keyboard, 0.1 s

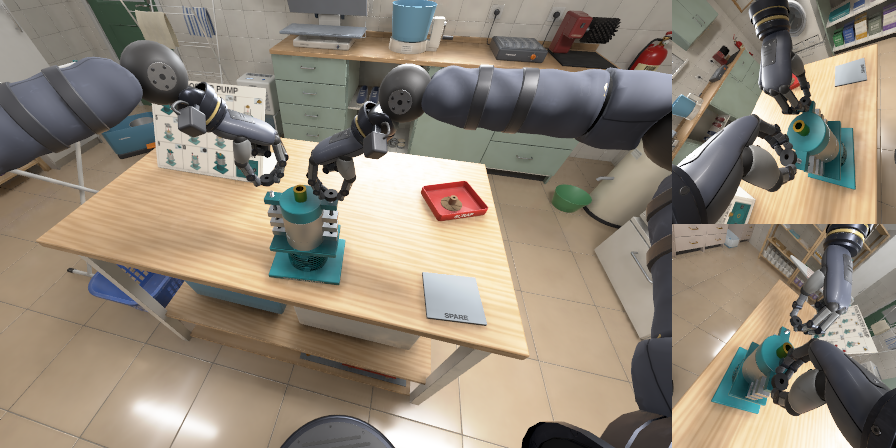R -9 344 397, -1 100 0, -96 -1 30, 20, tips 16 29 124, 24 64 125, 6 64 125, -10 43 56, -22 42 51. L -136 317 412, 0 100 0, -87 0 -49, 20, tips 15 -29 124, 24 -64 125, 6 -63 125, -11 -42 56, -22 -42 51. Base. Head -6 48. Camera 586, 0 74 67, 100 0 0

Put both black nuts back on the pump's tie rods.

R> x15 L> d1 f3 x15
